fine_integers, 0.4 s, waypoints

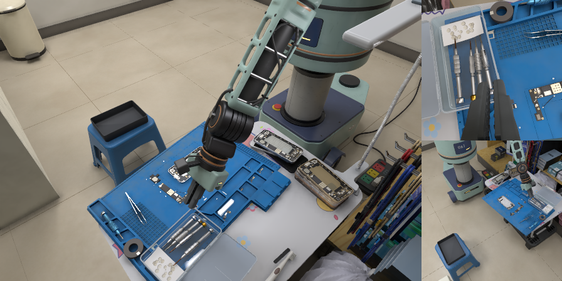R 768 205 492, 59 4 -81, 9 -100 1, 5. Camera 945 521 1083, -44 -55 -71, -77 63 -1
76771,20474,49227,-29682,-1336,-9735,503

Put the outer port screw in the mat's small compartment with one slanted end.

71365,9356,46227,-31503,-1813,-1560,759
